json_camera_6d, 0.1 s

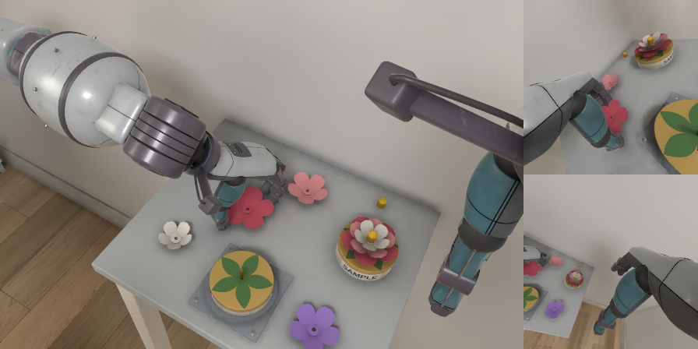R 184 48 381, -4 63 77, 61 -60 52, 119, tips 21 -14 152, 30 130 154, 6 130 155. L -23 54 781, -3 63 77, -80 45 -40, 84, tips 22 -5 153, 30 -110 155, 6 -110 154. Camera 1459, 4 -63 -77
{"right": {"position": [0.184, 0.048, 0.381], "rotation": [-0.792, -0.492, 0.363, 0.610, -0.598, 0.520], "gripper": 0.119, "thumb": [0.021, -0.014, 0.152], "index": [0.030, 0.130, 0.154], "middle": [0.006, 0.130, 0.155]}, "left": {"position": [-0.023, 0.054, 0.781], "rotation": [0.605, 0.628, -0.489, -0.795, 0.453, -0.403], "gripper": 0.084, "thumb": [0.022, -0.005, 0.153], "index": [0.030, -0.110, 0.155], "middle": [0.006, -0.110, 0.154]}}

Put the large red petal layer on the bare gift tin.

{"right": {"position": [0.184, 0.048, 0.381], "rotation": [-0.792, -0.492, 0.363, 0.610, -0.598, 0.521], "gripper": 0.119, "thumb": [0.021, -0.014, 0.152], "index": [0.030, 0.130, 0.154], "middle": [0.006, 0.130, 0.155]}, "left": {"position": [-0.024, 0.051, 0.769], "rotation": [0.616, 0.622, -0.484, -0.787, 0.461, -0.409], "gripper": 0.081, "thumb": [0.022, -0.007, 0.153], "index": [0.030, -0.109, 0.155], "middle": [0.006, -0.109, 0.154]}}
